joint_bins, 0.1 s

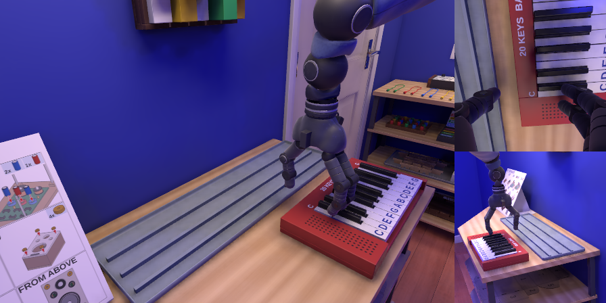R joints 114 32 -118 111 -70 14 -10, 715 -149 74, -1 -1 -100, -100 7 1, 102, tips 0 -63 177, 15 62 177, -15 61 178. Torso joints 575. Base. Camera 442 356 438, 66 -61 -43, -69 -72 -3

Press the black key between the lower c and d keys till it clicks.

130 129 129 127 126 132 127 219 128 122 128 128 135 128 128 133 128 128 128 128 128
